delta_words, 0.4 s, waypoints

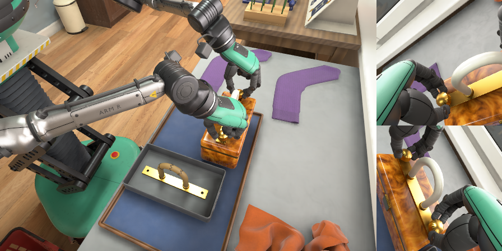R 69 422 319, 0 100 0, 96 0 29, 17, tips 15 30 124, 23 61 125, 6 63 125, -10 41 57, -22 41 52. L 128 422 462, 0 100 0, -97 0 25, 17, tips 15 -31 124, 24 -63 125, 6 -63 124, -10 -42 57, -22 -42 51. Camera 1270, -2 78 63, 100 3 0

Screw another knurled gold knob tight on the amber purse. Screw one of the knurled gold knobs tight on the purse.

R right 0 cw 48 close 15t502520494i499492498m500488496r500502499l500500500 L down 1 cw 48 close 15t502481494i498511497m500509497r500498499l501501500
